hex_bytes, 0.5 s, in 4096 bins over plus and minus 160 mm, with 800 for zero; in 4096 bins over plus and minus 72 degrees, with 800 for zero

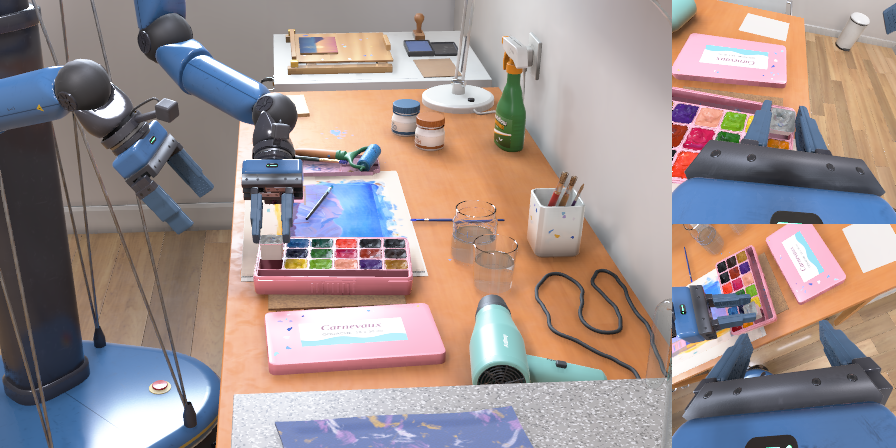R -210 606 1286, 62 78 -3, -17 10 -98, 94. L -101 688 1358, 0 56 -83, -100 0 0, 35. Camera 778, 0 44 90, 100 0 0

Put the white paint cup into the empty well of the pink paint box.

8008008008008008000007CE81882A7F17DF809AB9
